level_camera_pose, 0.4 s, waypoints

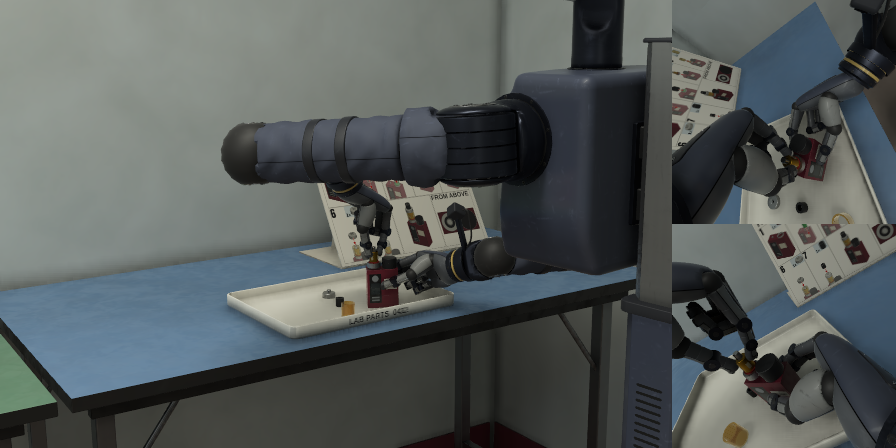R 88 481 1745, -91 42 -2, -3 0 100, 23, tips 16 27 124, 24 65 126, 7 66 125, -10 43 56, -22 42 51. L 65 418 1742, 0 100 0, -68 0 -74, 3, tips 14 -33 124, 17 -59 126, 6 -44 66, -10 -40 58, -21 -41 53. Base. Camera 532, 0 21 98, 100 2 0
R522620686409542498497500600023t500500500i500500500m500500500r500500500l500500500 L516605686500600500432500426003t500500500i500500500m500500500r500500500l500500500 B500500500

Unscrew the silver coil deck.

R522620686409542498498500600008t504531488i497481493m499487495r500499500l501499501 L516605685500600500486500401000t504485495i502515494m500499498r499499499l500499498
